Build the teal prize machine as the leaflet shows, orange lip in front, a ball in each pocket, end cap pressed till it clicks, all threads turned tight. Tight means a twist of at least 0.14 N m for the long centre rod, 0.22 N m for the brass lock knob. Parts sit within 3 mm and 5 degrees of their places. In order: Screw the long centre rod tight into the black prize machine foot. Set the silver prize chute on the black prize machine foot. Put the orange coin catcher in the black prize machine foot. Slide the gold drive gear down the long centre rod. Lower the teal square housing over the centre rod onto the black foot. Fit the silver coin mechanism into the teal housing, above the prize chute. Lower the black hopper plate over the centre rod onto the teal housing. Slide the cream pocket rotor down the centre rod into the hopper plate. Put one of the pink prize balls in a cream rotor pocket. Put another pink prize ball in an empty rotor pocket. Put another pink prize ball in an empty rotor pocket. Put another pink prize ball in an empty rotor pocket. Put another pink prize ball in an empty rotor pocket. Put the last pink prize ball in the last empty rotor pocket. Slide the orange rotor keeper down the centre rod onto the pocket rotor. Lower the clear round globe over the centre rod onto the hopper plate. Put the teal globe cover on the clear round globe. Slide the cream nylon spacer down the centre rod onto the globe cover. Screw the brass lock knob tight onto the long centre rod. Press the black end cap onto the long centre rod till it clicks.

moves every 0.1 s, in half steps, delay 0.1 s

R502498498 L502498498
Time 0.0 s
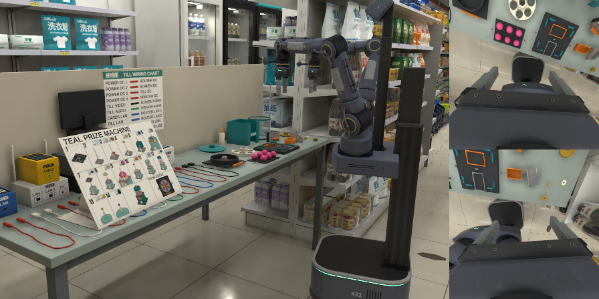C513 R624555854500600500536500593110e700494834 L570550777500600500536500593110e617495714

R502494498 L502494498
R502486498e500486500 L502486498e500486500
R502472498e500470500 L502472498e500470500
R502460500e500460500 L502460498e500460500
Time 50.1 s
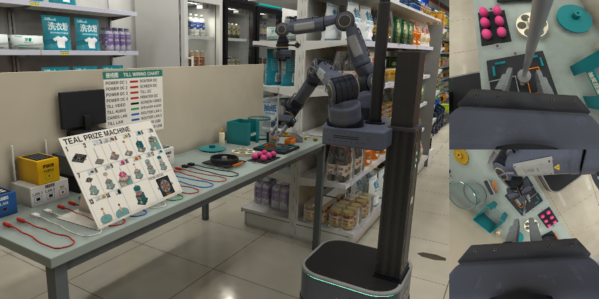C513 R579527822502600501549500413019e652460798 L569611817445571455437500578049e620520786

R582468526504438496500 L502498498
R586476528504436494500 L500498500502500500460
R584484530504436494500 L500498500500500500471
R582486530504438496500
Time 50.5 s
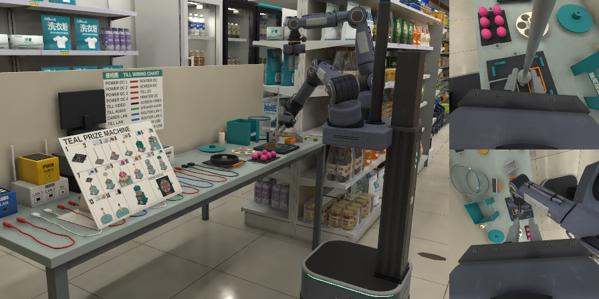C513 R596521829503600506584500445019e670456804 L569611817445571456437500578026e620520786

R584486530504438498500
R586486528504436498500
R586488530506436498500
R584488530506436498500
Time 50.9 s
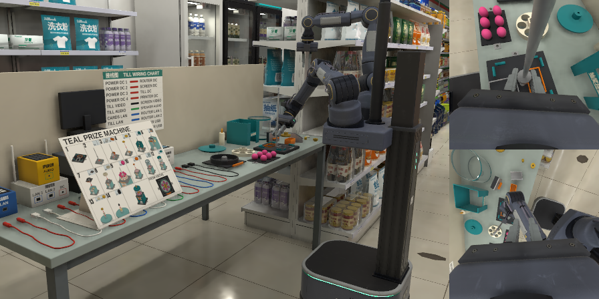C513 R614519836500599510599501489019e690457809 L569611817445570456437500578026e620520786

R582488528506438498500
R584490528504436500500
R582490528504438500500
R582490528506438500500
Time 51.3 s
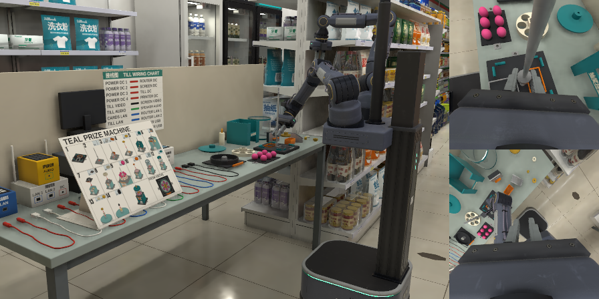C513 R632517843494599512593501536019e711462812 L569611817445570456437500578026e620520786

R580490528506438502500
R580490526504438502500
R584490528504436502500e580552514
R582492526504436502500e576558518
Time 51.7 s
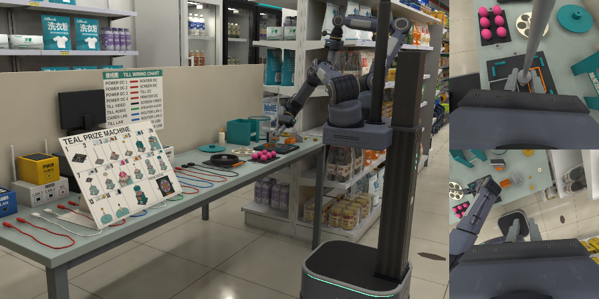C513 R650515850486598511566501575019e729472814 L569611817445570456437500578026e620520786

R578492524502440502500e564560518
R574490522502444502500
R558492516502456502500
R540494510502468502500
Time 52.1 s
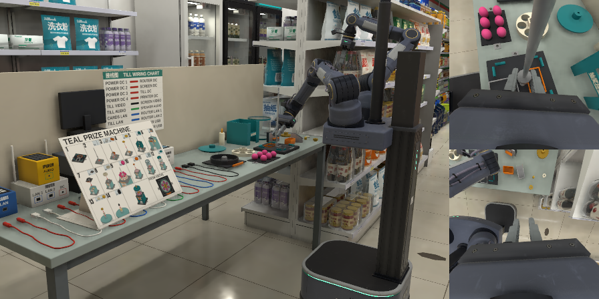C513 R665514855480598506532501595019e741484818 L569611817445570456437500578026e619520786

R520496504502484500500
hold
hold
R500498496500500500500
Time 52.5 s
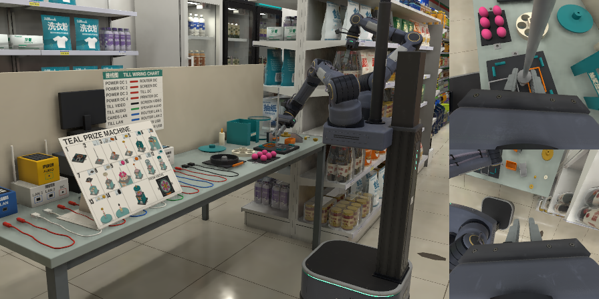C513 R668513856479598505525500597019e743486818 L569611817445570455437500578026e619520786

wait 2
Le514504502
Le530510504
Le538512502
L500498498500504500500e538510502
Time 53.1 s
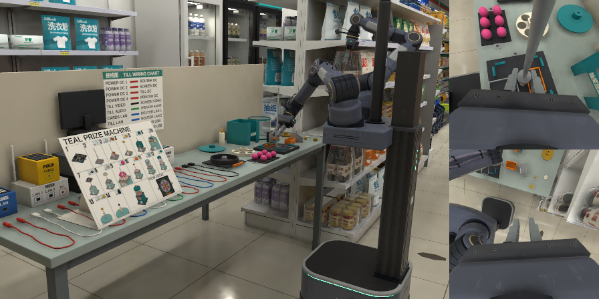C513 R668513856479598505525500597019e743486818 L569611817445571455437500578026e625521786

L500498498500510500500e528498500
L500498500500518500500e524486496
L500498500500526500500
L500498502500532500500
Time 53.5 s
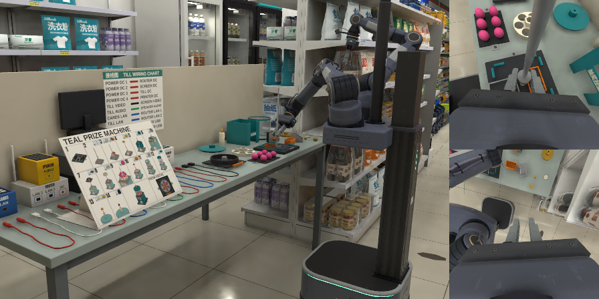C513 R668513856479598505525500597019e743486818 L569611818441571461445500584026e630519786

L500498502500536500500e538474490
L498498502500538500500
L498498502500538500500
L500498502500538500500
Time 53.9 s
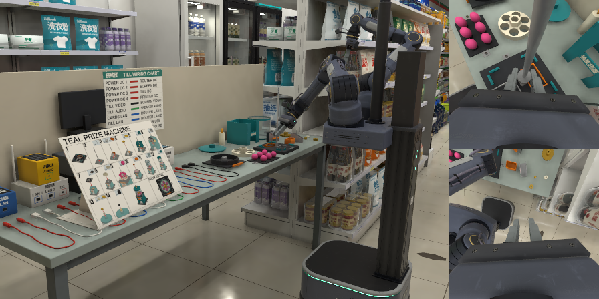C513 R668513856479598505525500597019e743486818 L568611818433570478468500595026e637514784

L500498502500538498500
L500498504500540498500
L500498504500540500500
L500498502500538500500
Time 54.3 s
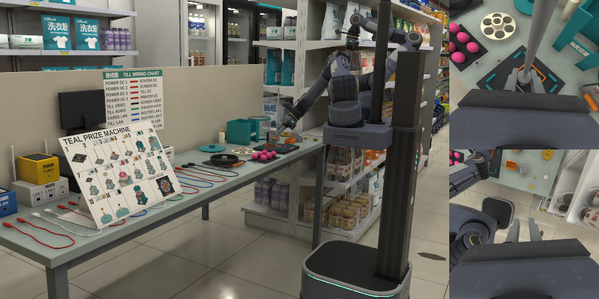C513 R668513856479598505525500597019e743486818 L568611819430571497496500600026e643510782

L502498502500538500500
L502498502500540502500
L502498502500540500500
L502498502500540500500
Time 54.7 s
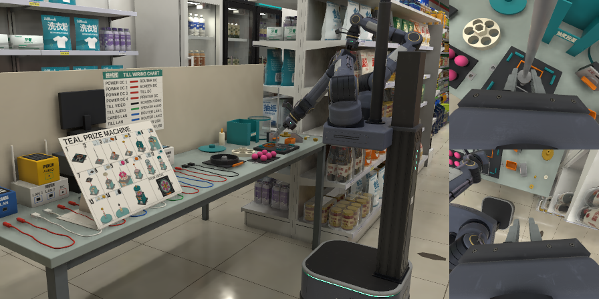C513 R668513856479598505525500597019e743486818 L568611820431571516523500597026e650511780

L502498502500536500500
L502498502500534500500
L502498500500528500500
L502498500500520502500
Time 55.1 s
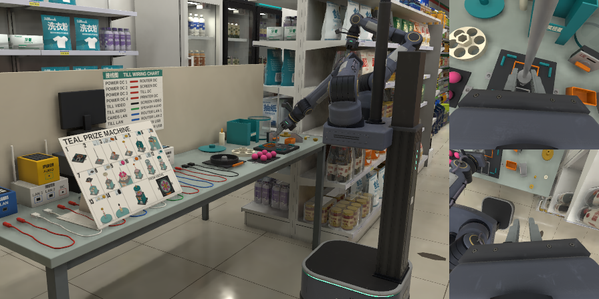C513 R668513856479598505525500597019e743486818 L569611821438571533547500588026e658516779

L500498500
L500498498500504500500
L500498498
hold
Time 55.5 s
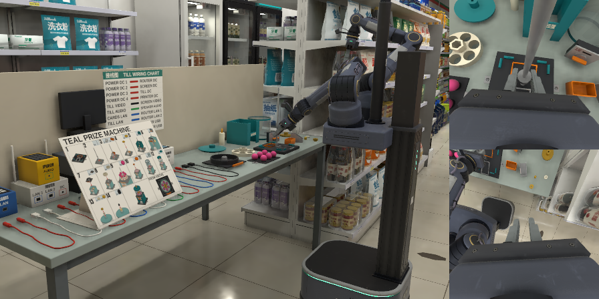C513 R668513856479598505525500597019e743486818 L569611821440571537552500586026e659518779

L500498498500500500514
hold
hold
hold
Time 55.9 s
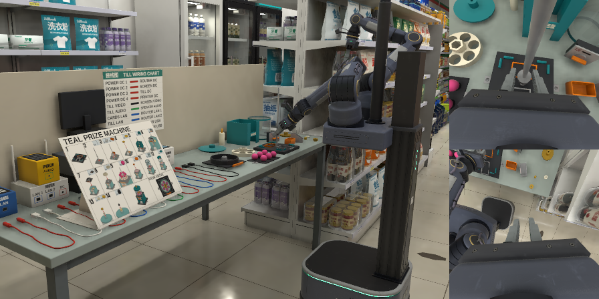C513 R668513856479598505525500597019e743486818 L569611821440571537552500585040e659518779

hold
hold
L500498498500492500500
L498498496500484500500
L498500496500476500500
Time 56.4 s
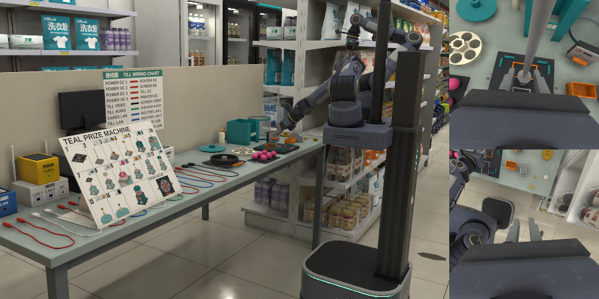C513 R668513856479598505525500597019e743486818 L569611821438571533547500588040e657516779

L498500494500468500500
L500498494500464500500
L500498494500462500500
L500500494500464500500
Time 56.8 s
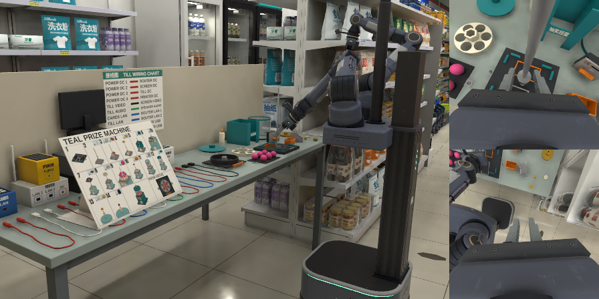C513 R668513856479598505525500597019e743486818 L568611820431571516523500597040e649510780

L500498494500464500500e464496508
L500498492500464500500
L500500492502464500500
L500500492500462500500
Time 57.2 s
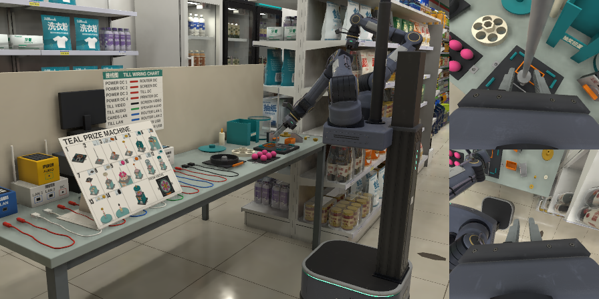C513 R668513856479598505525500597019e743486818 L568611819430571497495500600040e642510782

L500500494500464500500
L500498494500464500500
L502498494500462500500
L502500492500462500500
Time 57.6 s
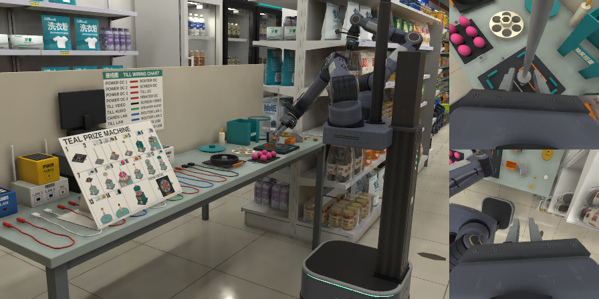C513 R668513856479598505525500597019e743486818 L568611819433571477468500595040e636514784

L502500492500464500500
L502498494500466500500
L502498494500468500500
L502498494500474500500
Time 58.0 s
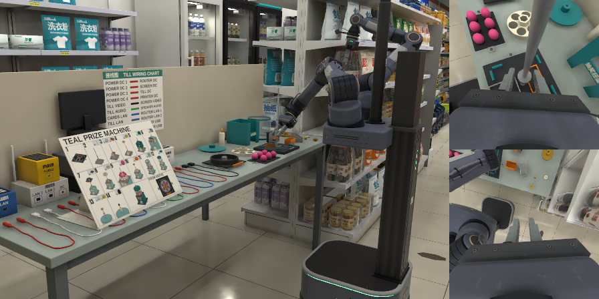C513 R668513856479598505525500597019e743486818 L569611818441571461445500583040e630520786

L502500496500482500500
L500498498500490502500
hold
hold
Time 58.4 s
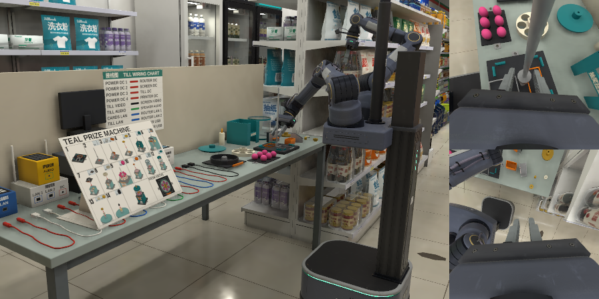C513 R668513856479598505525500597019e743486818 L569611818445570455437500578040e628523787

L500500496500502500460
hold
L502498498
hold
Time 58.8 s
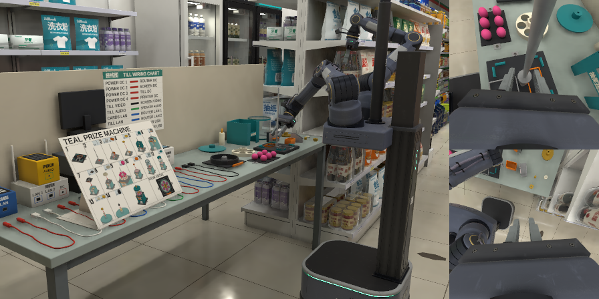C513 R668513856479598505525500597019e743486818 L569611817444570456438500578040e628523787

hold
hold
hold
hold
L500498498502506500500
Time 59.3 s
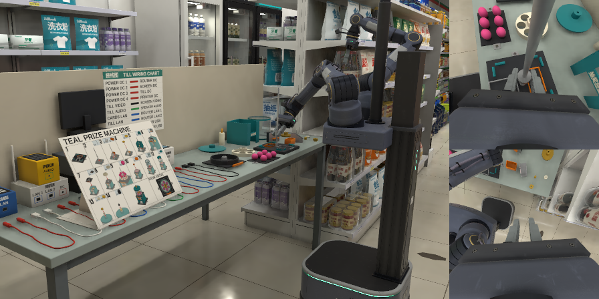C513 R668513856479598505525500597019e743486818 L569611817444570456438500579026e628522787

L500498498500516500500
L498498500500528500500
L498498500500534500500
L500498502500538498500
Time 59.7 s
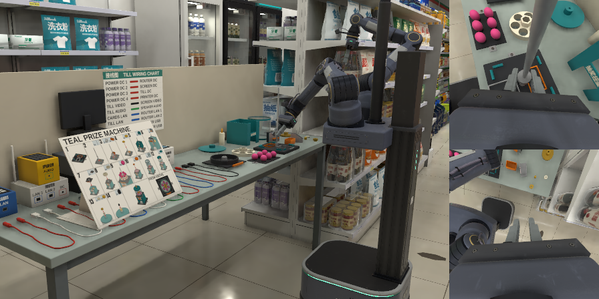C513 R668513856479598505525500597019e743486818 L568611818438571466451500587026e632518786

L500498504500540500500
L500498504500540500500
L500498504500540500500
L500498502500540500500
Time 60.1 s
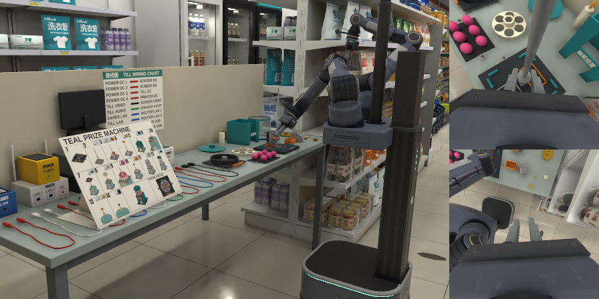C513 R668513856479598505525500597019e743486818 L568611819431571484477500597026e639513784

L502498504500540500500
L500498504500540500500
L500498502500540500500
L500498502500538500500
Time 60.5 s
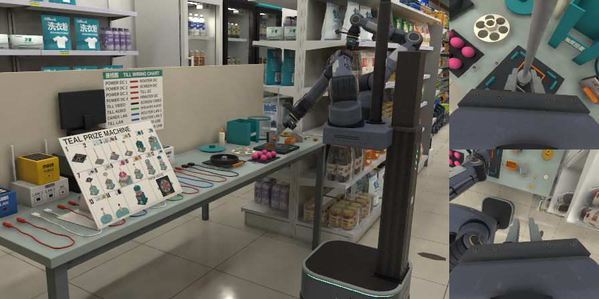C513 R668513856479598505525500597019e743486818 L568611820430571504505500600026e645510781

L500498502500540500500
L502498502500540500500
L504498502500538500500
L502498502500536500500
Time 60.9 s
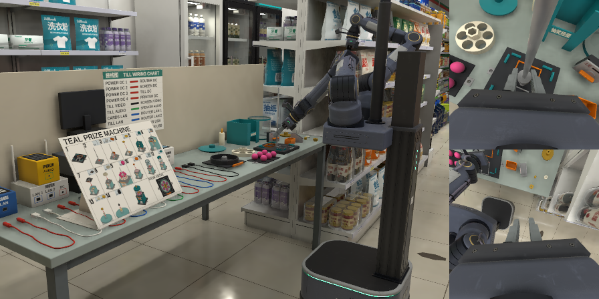C513 R668513856479598505525500597019e743486818 L568611821434571523533500594026e652512780

L502498502500534500500
L502498500500528502500
L502498500500520502500
L500498500500512500500e518522498
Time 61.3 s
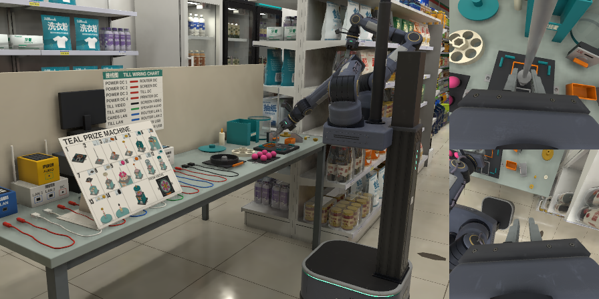C513 R668513856479598505525500597019e743486818 L569611821439571535550500586026e659518779

hold
L500498498
hold
L500498498500500502514
hold
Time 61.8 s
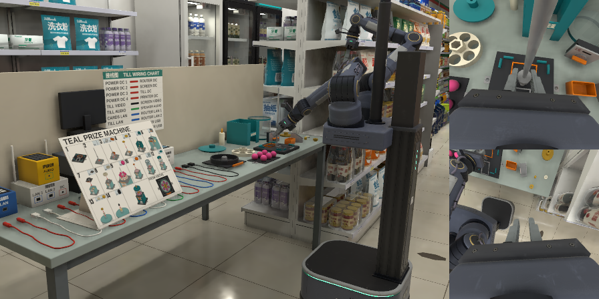C513 R668513856479598505525500597019e743486818 L569611821440571537552500586026e660519779

hold
hold
hold
hold
hold
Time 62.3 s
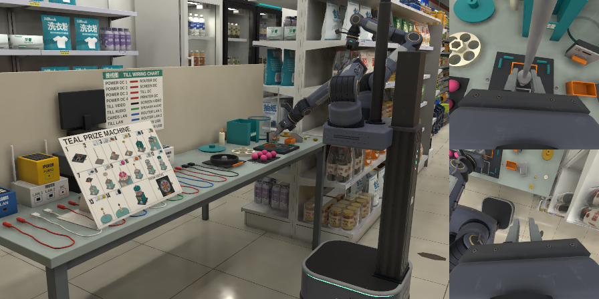C513 R668513856479598505525500597019e743486818 L569611821440571537552500585034e660519779

hold
hold
hold
L500498496500492500500
L500498496500484500500
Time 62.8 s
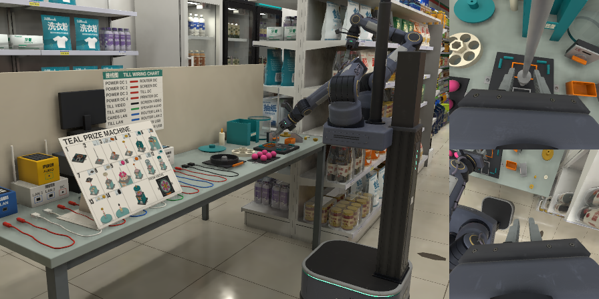C513 R668513856479598505525500597019e743486818 L569611821439571535550501587040e659518779

L498498496502474500500
L498500494502468500500
L498500494500464500500
L498498494500462500500
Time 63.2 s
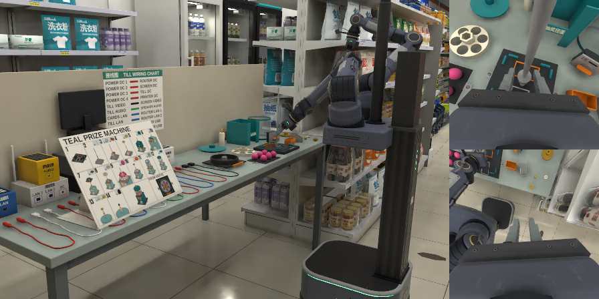C513 R668513856479598505525500597019e743486818 L568611821432570521530500595040e651511780

L500498494500462500500
L500498492500464500500
L500498492500464500500
L500498494500464500500
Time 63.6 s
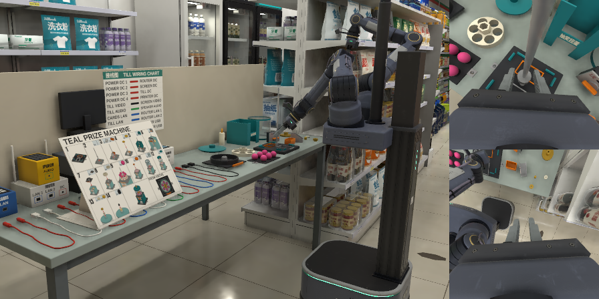C513 R668513856479598505525500597019e743486818 L568611820429570502502500600040e643509782

L500500494500464498500
L500500494500464500500
L500500492500462500500
L502500492500462500500
